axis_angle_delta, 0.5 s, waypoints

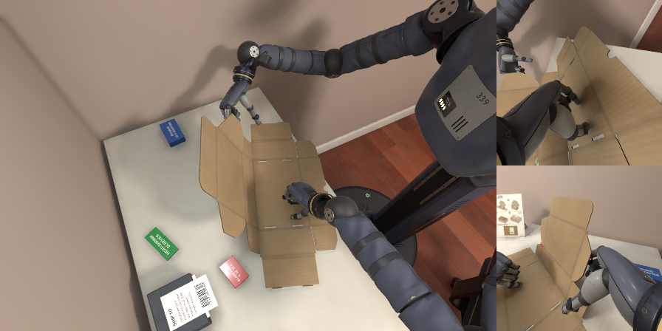R 597 -141 132, -24 61 -75, 86 50 13, 68, tips 15 -12 123, 17 99 125, 6 44 75, -10 40 67, -21 39 59. L 468 76 16, 39 4 -92, -8 100 1, 27, tips 13 -17 123, 14 -73 123, 6 -45 63, -10 -43 56, -22 -41 51. Base. Camera 623 381 776, -4 -52 -85, -100 9 0

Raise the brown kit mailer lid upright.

right position: 4.8 0.4 -2.3; rotation: 0.14 0.68 -0.72 10.1; gripper: 7.1; thumb: 0.0 0.1 0.0; index: -0.1 0.6 -0.1; middle: 0.0 0.0 -0.1; ring: 0.0 0.0 0.0; little: 0.0 0.0 0.0
left position: 0.1 0.3 -1.3; rotation: 0.38 0.92 0.09 1.0; gripper: 3.4; thumb: 0.2 0.4 0.1; index: 0.1 -0.6 0.1; middle: 0.0 0.0 0.1; ring: 0.0 0.0 0.0; little: 0.0 0.0 0.0
